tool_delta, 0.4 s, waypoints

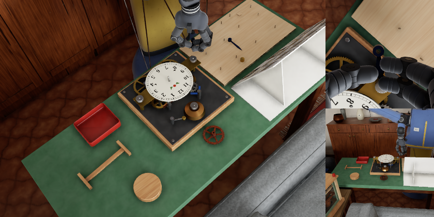R 13 991 888, 1 100 0, 98 -1 -19, 1, tips 0 -14 159, 15 9 160, -15 9 160. Camera 1929, -8 84 53, 100 10 0

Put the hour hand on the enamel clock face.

R393449474501500557499t500503498i500497499m500497499
